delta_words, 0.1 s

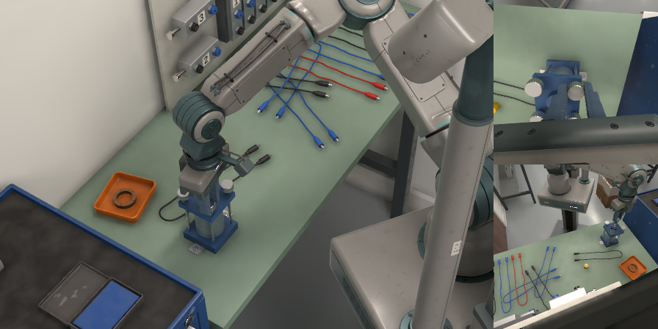R -127 1188 991, 0 100 0, -43 0 -90, 23. Base. Camera 1336, -4 74 67, 100 5 0

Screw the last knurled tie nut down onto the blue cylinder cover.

R left 1 down 1 away 1 cw 33 close 23 B500500500
